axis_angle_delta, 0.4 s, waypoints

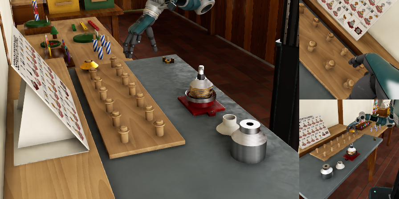R 452 -361 152, 2 5 -100, 97 -25 1, 96, tips 15 -12 123, 24 105 124, 7 106 125, -10 40 66, -21 39 59. Base. Camera 1468 656 615, -65 -63 -42, -68 73 -4

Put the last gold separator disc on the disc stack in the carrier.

position: 1.0 -14.5 -2.0; rotation: -0.29 0.02 -0.96 6.1; thumb: 0.0 0.0 0.0; index: 0.0 0.0 0.0; middle: 0.0 0.0 0.0; ring: 0.0 0.0 0.0; little: 0.0 0.0 0.0
base: 0.0 0.0 0.0
